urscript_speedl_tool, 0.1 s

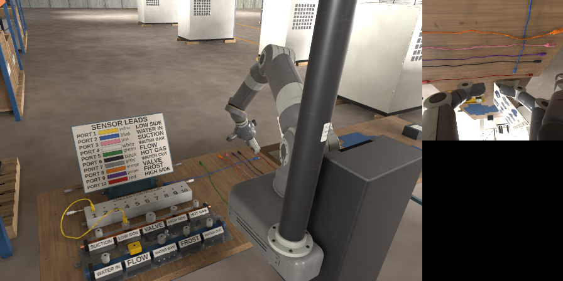R 231 724 1358, 37 88 28, -42 -11 90, 26, tips 0 -26 158, 30 125 157, 0 24 160, -30 124 157. Base. Camera 898, 1 45 89, 100 -3 0

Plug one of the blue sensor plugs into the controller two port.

speedl(in_tool([-0.133, 0.004, 0.175, -0.10, -0.33, -0.08]), a=5)
rq_move(211)
set_thumb([0.000, 0.000, 0.000])
set_index([0.000, 0.000, 0.000])
set_middle([0.000, 0.000, 0.000])
set_ring([0.000, 0.000, 0.000])
set_base([0.000, 0.000, 0.00])
